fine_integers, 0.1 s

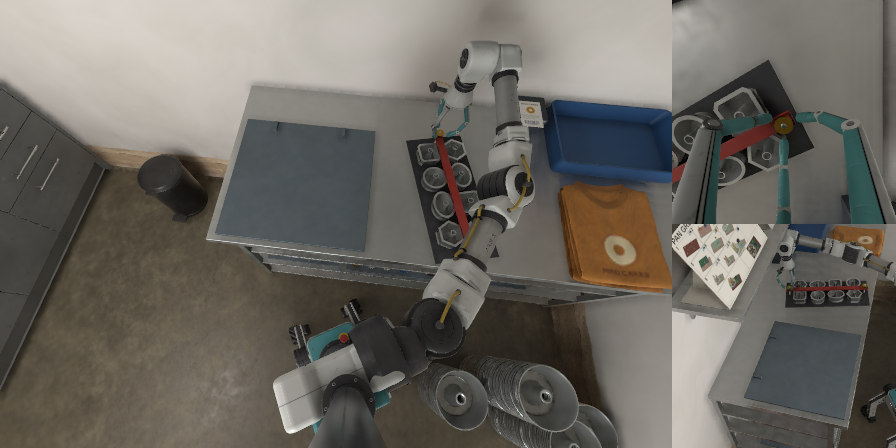R 598 -634 70, 0 0 -100, 27 -96 0, 43, tips 0 -27 200, 25 13 200, -24 14 200. Base. Camera 118 -33 912, 33 -13 -93, -38 -92 0
59770,-63364,7009,31099,4330,-76,4261,0,-2740,19954,2465,1331,19950,-2406,1371,19978,0,0,0

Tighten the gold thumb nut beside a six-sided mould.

59755,-63334,6341,31102,4316,-60,4284,0,-2735,19957,2471,1264,19967,-2402,1361,19983,8,-11,-1
